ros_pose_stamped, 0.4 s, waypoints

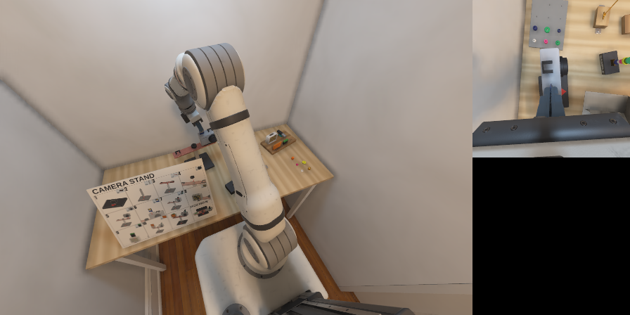R 632 50 264, 5 -25 -97, -99 -16 -1, 1. Base. Camera -5 121 774, 59 -25 -77, -38 -92 0
pose: {position: {x: 0.6319, y: 0.0497, z: 0.2636}, orientation: {x: 0.754, y: -0.645, z: 0.100, w: 0.079}}
gripper: {position: 0.0009}
base: {forward: 0.0000, left: 0.0000, turn_left: 0.000}

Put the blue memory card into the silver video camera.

pose: {position: {x: 0.6321, y: 0.0498, z: 0.2584}, orientation: {x: 0.754, y: -0.645, z: 0.100, w: 0.078}}
gripper: {position: 0.0000}
